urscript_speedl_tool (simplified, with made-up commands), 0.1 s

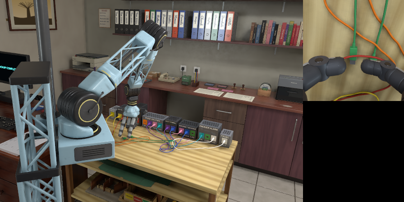R -104 706 1548, 1 100 0, -30 0 -95, 20, tips 0 -23 158, 30 124 157, 0 21 160, -30 125 157. Base. Camera 1565, 1 31 95, 100 -4 0

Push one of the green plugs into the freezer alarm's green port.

speedl(in_tool([0.030, 0.007, 0.073, 0.00, 0.00, 0.00]), a=5)
rq_move(224)
set_thumb([0.000, 0.020, 0.001])
set_index([0.000, 0.000, 0.000])
set_middle([0.000, 0.000, 0.000])
set_ring([0.000, 0.000, 0.000])
set_base([0.000, 0.000, 0.00])
